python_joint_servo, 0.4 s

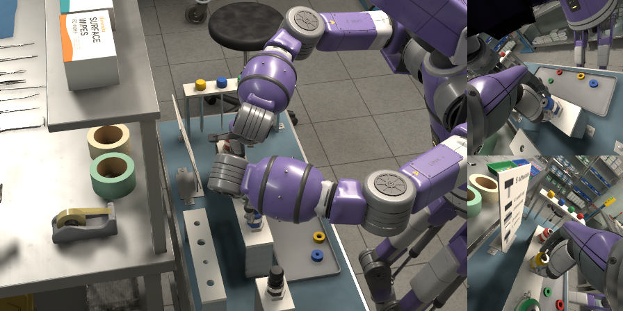R joints 125 -2 -108 64 95 -115 155, 522 -19 156, 0 -1 -100, -9 -100 1, 26, tips 16 24 125, 24 66 126, 6 65 125, -11 43 56. L joints 116 34 -92 64 130 -94 -94, 520 150 155, 0 0 -100, 58 82 0, 26, tips 14 -25 124, 24 -66 126, 7 -66 125, -10 -43 56. Torso joints 463. Base. Camera 773 1155 1268, -15 -72 -68, -98 19 1
right.servo_j([2.182, -0.043, -1.877, 1.110, 1.654, -2.002, 2.709])
right.gripper.move(0.026)
right.move_thumb(0.016, 0.024, 0.125)
right.move_index(0.024, 0.066, 0.126)
right.move_middle(0.006, 0.065, 0.125)
right.move_ring(-0.011, 0.043, 0.056)
left.servo_j([2.016, 0.600, -1.612, 1.121, 2.264, -1.638, -1.642])
left.gripper.move(0.026)
left.move_thumb(0.014, -0.025, 0.124)
left.move_index(0.024, -0.066, 0.126)
left.move_middle(0.007, -0.066, 0.125)
left.move_ring(-0.010, -0.043, 0.056)
torso.move(0.463)
base.move(0.000, 0.000, 0.000)

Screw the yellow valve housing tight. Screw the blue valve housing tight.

right.servo_j([2.189, -0.028, -1.874, 1.150, 1.637, -1.985, 2.685])
right.gripper.move(0.030)
right.move_thumb(0.016, 0.022, 0.125)
right.move_index(0.024, 0.068, 0.126)
right.move_middle(0.006, 0.066, 0.125)
left.servo_j([2.015, 0.623, -1.609, 1.152, 2.263, -1.599, -1.588])
left.gripper.move(0.029)
left.move_thumb(0.014, -0.024, 0.124)
left.move_index(0.024, -0.067, 0.126)
left.move_middle(0.007, -0.069, 0.125)
left.move_ring(-0.010, -0.042, 0.057)
